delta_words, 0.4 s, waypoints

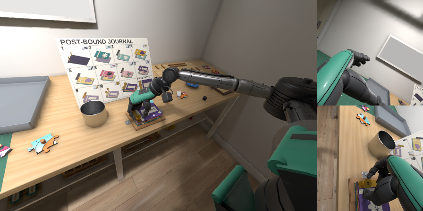R -29 383 371, 1 100 -1, -100 1 -2, 14, tips 12 27 124, 19 67 125, 6 45 69, -10 42 62, -21 40 56. L -470 154 -114, 17 14 98, 89 41 -21, 96, tips 15 12 123, 21 -106 124, 4 -106 125, -13 -107 122, -28 -104 102. Base. Head -37 29. Camera 440, 10 64 76, 99 -15 0

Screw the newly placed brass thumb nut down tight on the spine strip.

R right 0 close 14t494515499i508486498m500500499r500500500l500500500 L right 0 B500500500
